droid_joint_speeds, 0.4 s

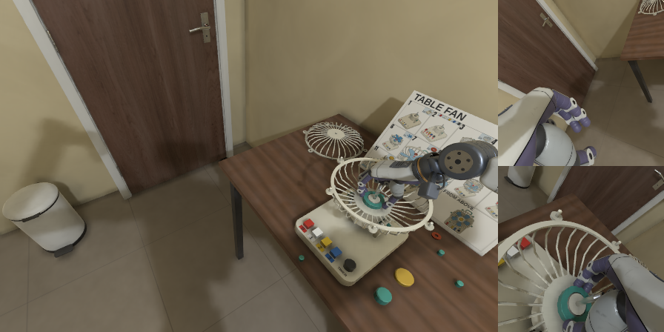R joints 84 57 -97 93 99 -43 -22, 587 -237 136, 0 -1 -100, 62 79 0, 43, tips 16 17 124, 24 74 125, 7 75 125, -10 41 57, -22 41 51. L joints 90 119 -46 127 110 -87 15, 280 450 425, 0 -1 -100, -100 0 0, 26, tips 15 -26 124, 24 -67 126, 6 -67 125, -10 -40 66, -22 -39 59. Torso joints 682. Base. Head 10 44. Camera 130 15 638, 71 13 -69, 17 -98 0

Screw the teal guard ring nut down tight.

[-0.20, 0.01, 0.22, 0.43, -1.56, -0.42, 2.39, 0.70, 0.000, 0.000, 0.000, 0.000, 0.000, 0.000, 0.000, 0.000, 0.000, 0.001, 0.003, -0.003, -0.001, 0.003, -0.003, 0.00, 0.00, 0.00, 0.00, 0.00, 0.00, 0.00, 0.72, 0.000, 0.000, 0.000, 0.000, 0.000, 0.000, 0.000, 0.000, 0.000, 0.000, 0.000, 0.000, 0.000, 0.000, 0.000, -0.001, 0.000, 0.000, 0.000, 0.00, 0.00]
